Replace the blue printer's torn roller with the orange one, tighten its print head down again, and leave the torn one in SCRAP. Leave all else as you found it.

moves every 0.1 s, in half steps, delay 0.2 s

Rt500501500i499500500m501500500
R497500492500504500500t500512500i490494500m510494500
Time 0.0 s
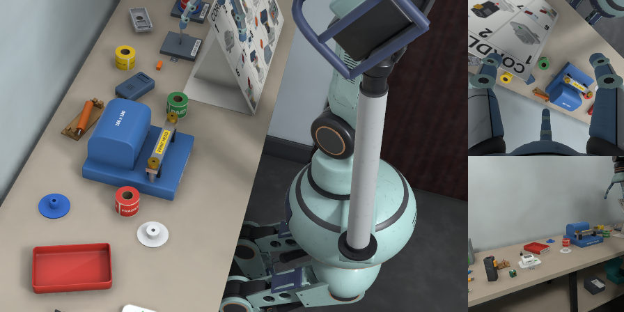C547 R525760599500600500485500401142t500418647i571541647m429541647e593695546

R494500481500512500500
R491502471500538500500t500510499i491495499m509495499
R486504460500574500500t500507499i491495499m509495499
R484506458500594500500t500506500i490495500m510495500
R486508460500600500500t500505500i490494500m510494500
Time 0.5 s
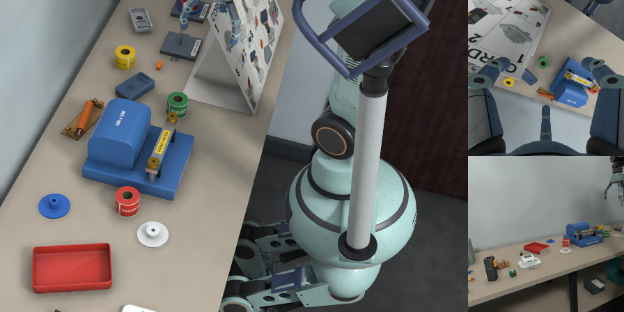C547 R524761594500600500464500407121t500431647i559534647m441534647e595695545

R486510462500598500500t500506500i489494500m511494500
R486512464500600500500t500507500i490494500m510494500
R485516466500600500500t500508500i490494500m510494500
R483518468498600502500t500509500i490494500m510494500
R483522468498600502500t500509500i490494500m510494500
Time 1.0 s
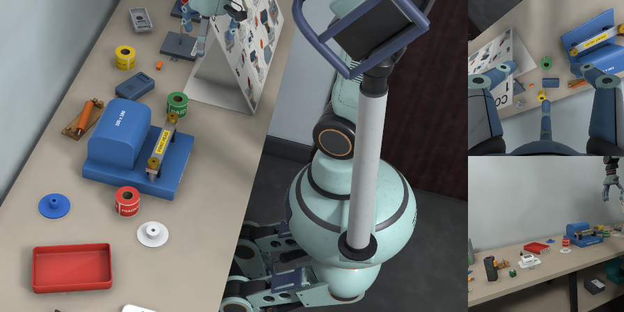C547 R519763584501600501403501475090t500442646i543525647m457525647e597695546

R485524470500602500500t500509500i490494500m510494500
R485526474500600500500t500511500i490494500m510494500
R484530476500600500500t500512500i490494500m510494500
R484532476500602500500t500512500i496497500m504497500
R486532478500602502500t500512500i496498500m504498500
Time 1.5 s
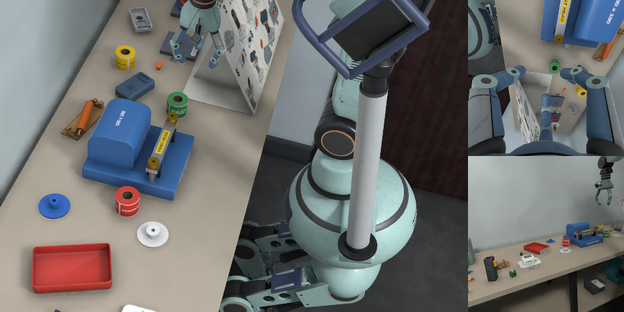C547 R515770576501600500424500565057t500457647i529517647m471517647e596695547

R486532482500600502500t500503500
R486534484500600500500t500508497i485492494m515492494
R488536485500600500500t500505500i499499500m501499500
R487536487500600500500t500511497i489494495m511494495
R487536487500602502500t500519493i480488489m520489489
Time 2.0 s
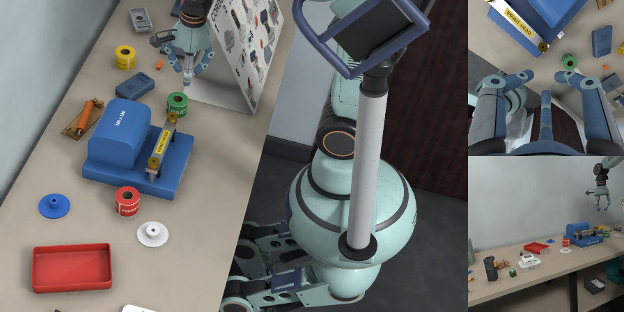C547 R511779570501600500509500600031t500471645i518510644m482510644e592695549

R485536486502602500500t500499501i505503502m495503502
R487536487502602500500
R485536486500602500500
R487538489500594502500
R489542489500584500500
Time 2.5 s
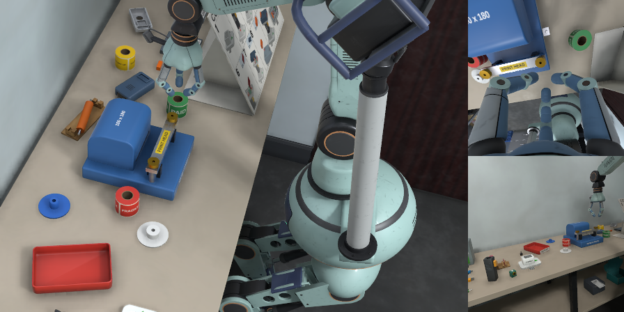C547 R507789567501600500587499549029t500476646i519511645m481511645e587696551

R493538491500560500500
R496528496500530500500
R500516500
hold
R500500500
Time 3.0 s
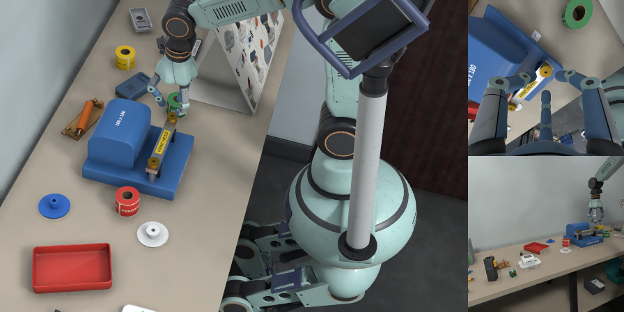C547 R505799565501600500600499496036t500474646i522513646m478513646e581697552

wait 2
R500506500
R500518500
R500528500
R500538500
R500536500
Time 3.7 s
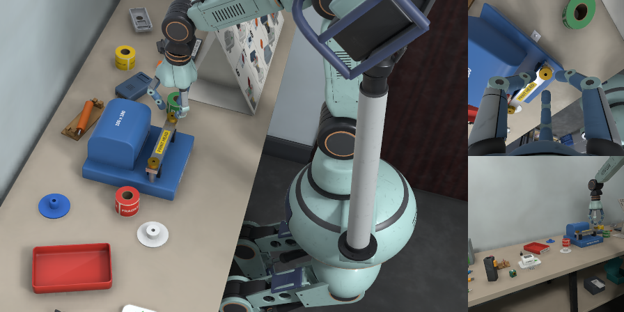C547 R505802565500600500600500496036t500474646i522513646m478513646e580698552

R500524500
R502514500
hold
R500502500
hold
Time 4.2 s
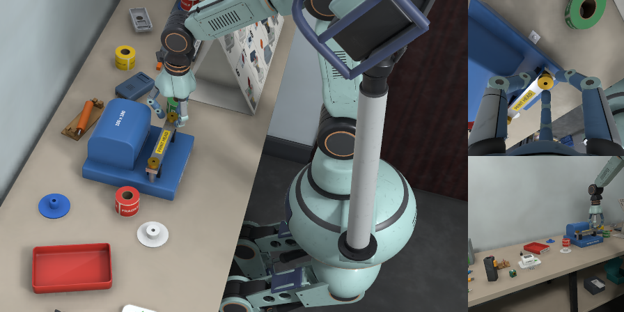C547 R505809565501600500600499496036t500474646i522513646m478513646e576699553

Ri499500500m501500500
Rt500511500i490494500m510494500
hold
Rt500511500i491495500m509495500
Rt500505496i494496495m507496495
Rt500513491i483490487m518489487
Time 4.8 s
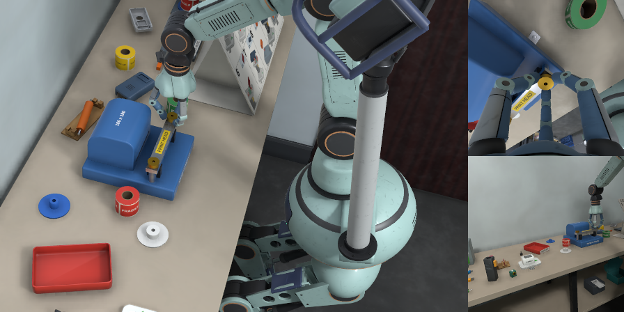C547 R505809565500600500600500496023t500480647i516510647m483510648e576699553

Rt500521486i474485479m527484479
R500498500502486500500t500515492i482490489m518489488
R500496500502460502500t500513493i484490490m517490489
R500496500500430502500
R500496500498404500500
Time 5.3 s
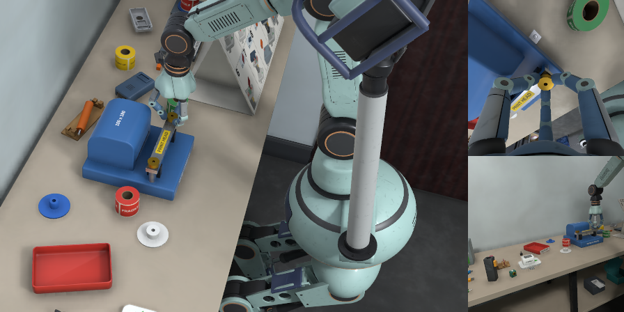C547 R505809565500600500600500505021t500481645i515509645m484508646e576699552

R498496500500390500500t500516492i481488488m520489488
R500496500500382500500t500518491i478487486m523488486
R500496500500382500500t500520489i476485483m525486482
R498496500500382500500m525486483
R500496500500382500500
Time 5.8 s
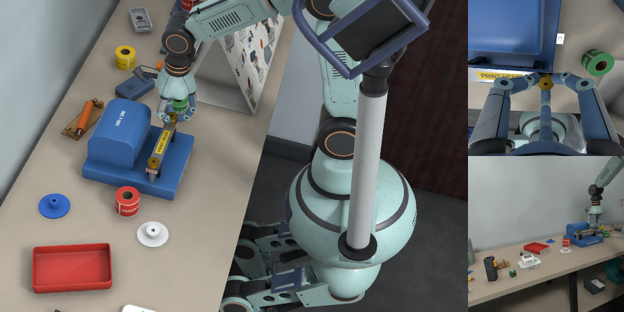C547 R505809565500600500553500585020t500481645i515509645m485509645e576699552

R500496500498382500500m525487483
R500496500498384500500
R500496500500384500500
R500496500500382500500
R500496498500382500500
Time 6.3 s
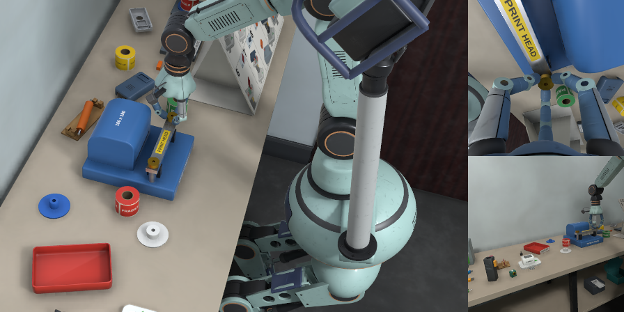C547 R505809565500600500447500585020t500481645i515509645m485508645e576699553

R500496498500382500500
R502496500500382500500
R502496500500382500500
R502496500500382498500
R502496500500382498500
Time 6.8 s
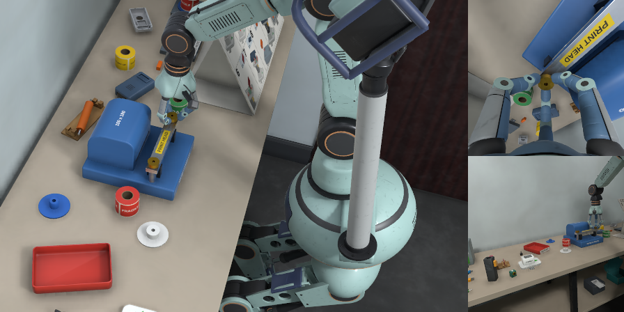C547 R505809565499600500401500490020t500482645i516509645m485509645e576699552

R502496500498382500500
R502496500498384500500
R502496500500384500500
R502496500502384500500
R502496500500384500500
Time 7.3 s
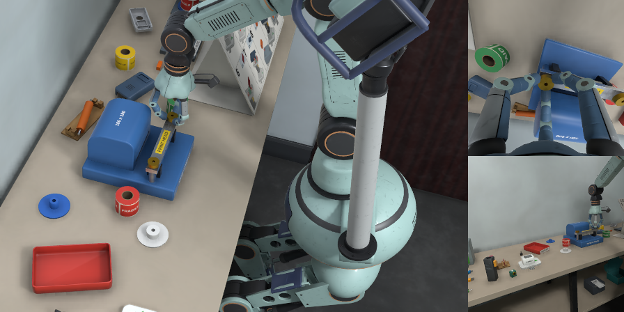C547 R505809565500600499466499406020t500482645i515509645m484509645e576699553

R502496500500384500500
R502496502500382500500
R502496502500382500500
R502496502500382500500
R502496502500414500500
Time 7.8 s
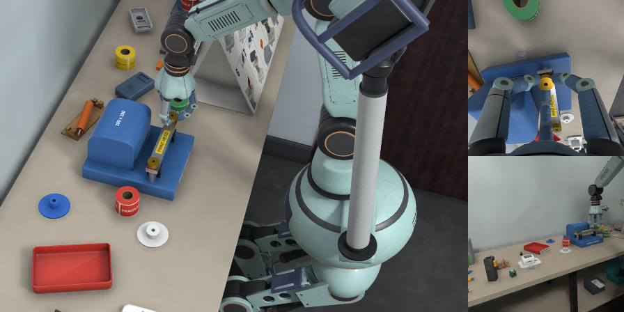C547 R505809564500600500569500428020t500482645i515509645m484508645e576699553

R500496502500462500500t500519490i476484483m526488483
hold
hold
Rt500514493i482488489m519491489
Rt500504498i494497497m506497497
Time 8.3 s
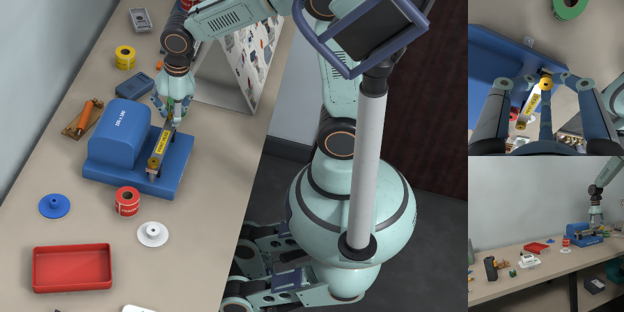C547 R505809564501600500596499471020t500482645i516509645m485509645e576699553

Rt500499500i501501500m499500500
Rt500497500i503502500m497501500
Ri502501500
hold
R500500500500506500500t500501500
R500500500500528500500t500501500
R502500500500554500500
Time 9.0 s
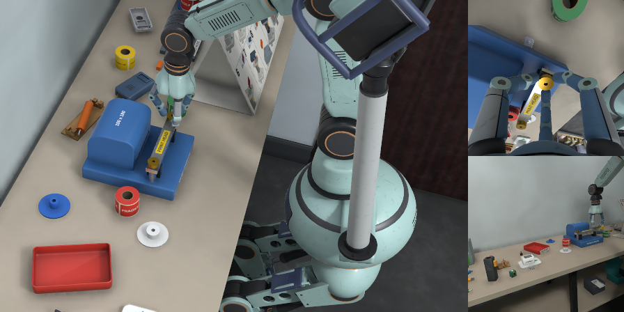C547 R505808565500600500595500470027t500478645i518511646m481511646e576699553

R502500500500584500500
R500500500500606500500
R500500500502614500500t500499500i502501500m499501500
R500500500502618500500
R500500500500618500500
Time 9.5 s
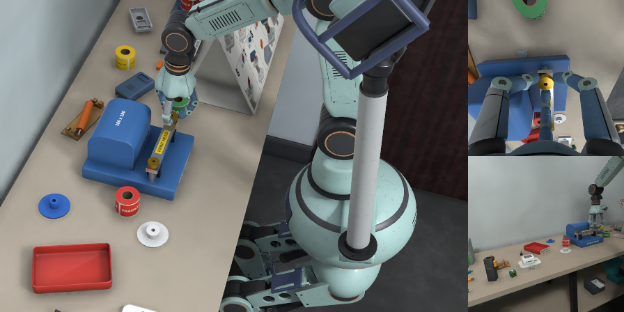C547 R505808565500600500561500421027t500479645i518511646m481511646e577699552

R500500500500618500500t500498501m499501501
R500500500500616500500t500498501i501501501m499501501
R500500498500618500500t500498501i502501501m499501501
R500500500500618500500
R500500500500618500500t500499500m499500500
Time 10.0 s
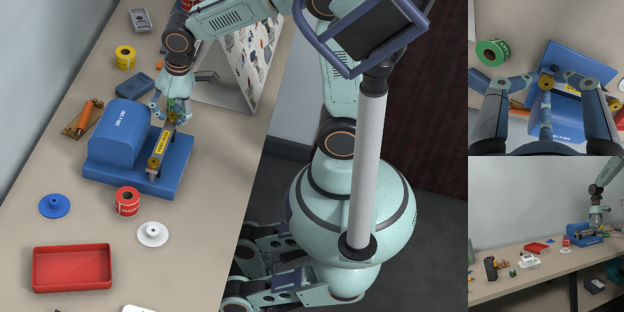C547 R505808565500600500456500410031t500477646i520512646m479512646e577699552

R500500500500618500500
R500500500500616500500t500499500
R500500500500616500500
R500500500500618500500
R500500500500618500500
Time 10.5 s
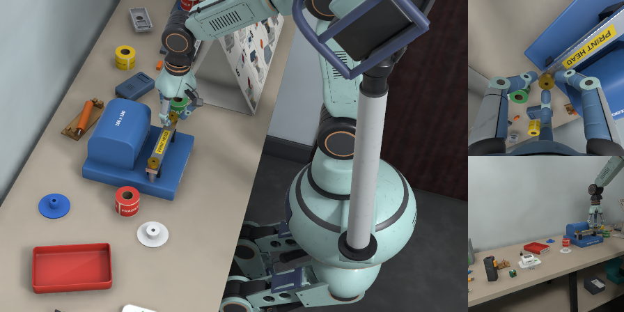C547 R505808565500600500400500500034t500475646i521513647m478512647e577699552

R500500500500618500500
R500500500500618500500
R500500500500618500500
R500500500500618500500
R500500500502618500500
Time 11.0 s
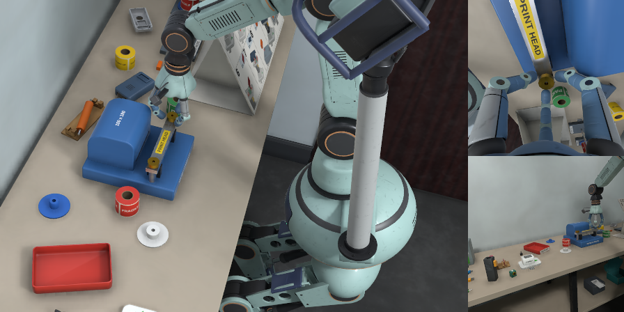C547 R505808565500600500456500590034t500475646i521513647m478512647e577699552

R500500500502616500500
R500500500500618500500
R500500500500618500500
R500500500500616500500
R500500500500614500500
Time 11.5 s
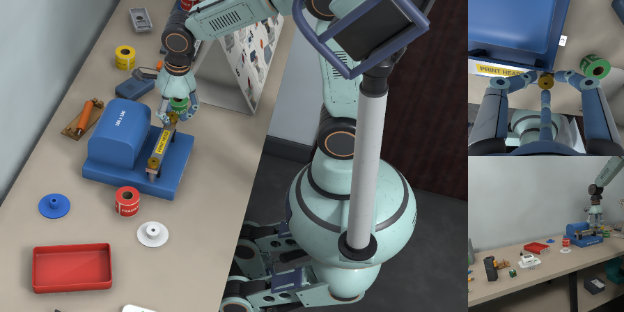C547 R505808565500600500562500579034t500475646i521513647m478512647e577699552

R500500500500606500500
R500500500500562500500
R500500500500520500500
hold
hold
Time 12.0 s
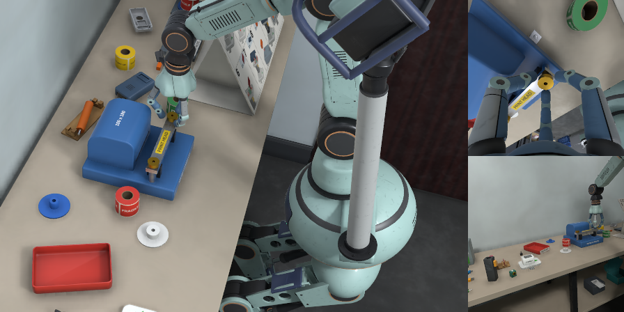C547 R505808565500600499600500497034t500475646i521513647m478512647e577699552

Rt500506500i494496500m506497500
Rt500511500i490494500m510494500
Rt500507500i495497500m505497500
Rt500503498i495497497m505497497
Rt500508495i489493493m512493493
Rt500513493i483490489m517490489
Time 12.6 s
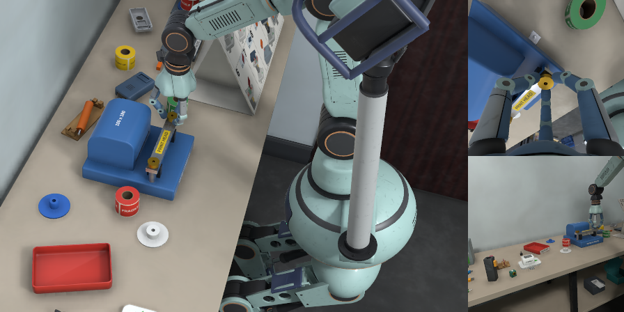C547 R505808565500600499600500496023t500481647i517510648m483510648e577699552

R500500500500494500500
R500500500502474500500t500512494i485491491m516491491
R498498500500446500500m515491491
R498498500500416500500
R500498500500394500500
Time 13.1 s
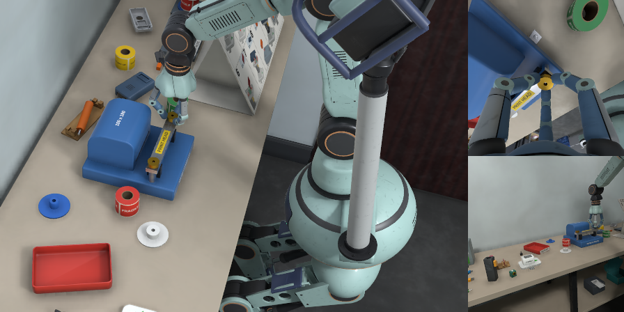C547 R505809565500600500600500505021t500481646i515509646m484509646e577699552

R500498500500384500500
R500498500500384500500
R500498500500382500500
R500498500498382500500i486490492
R500498500498384498500
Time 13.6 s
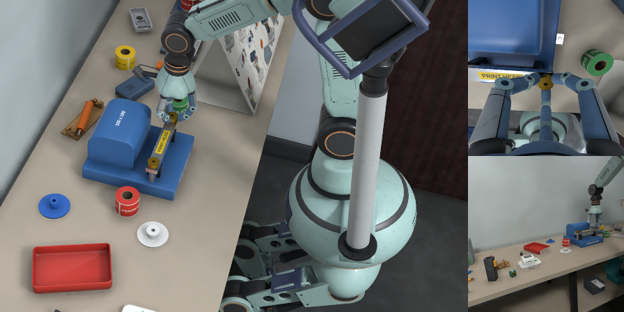C547 R505808565500600500553500585021t500481646i515510646m484509646e577699552

R500500500500384500500
R500500498500382500500
R500498498500384500500
R500498500500384500500
R502498500500382500500
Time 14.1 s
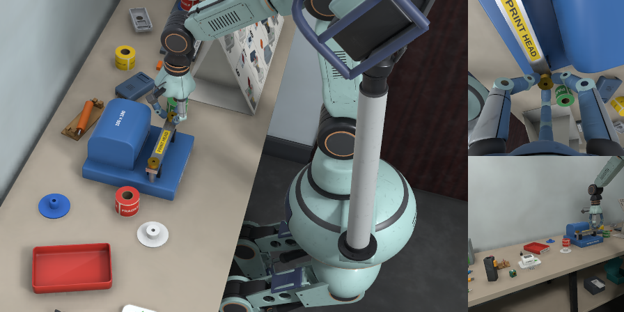C547 R505808565500600500446500584021t500481645i516509646m485509646e576699552

R502500500500382498500
R500500500500380498500i486489492m514489492
R500498500498384500500
R502498500498382500500
R502500500500382500500
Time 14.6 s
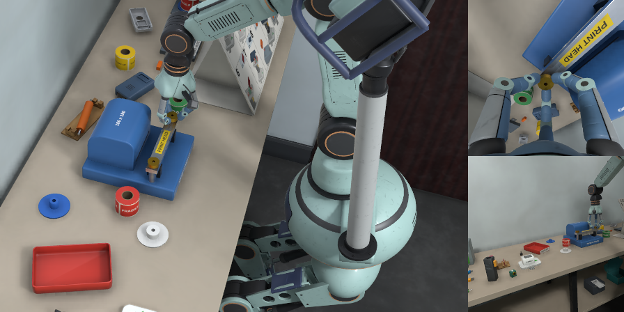C547 R505808565500600501401500490021t500481645i516509646m485509646e576699552

R502500500500384500500
R502500502500384500500
R500500502500382500500
R500500502500382500500
R500500502500382500500
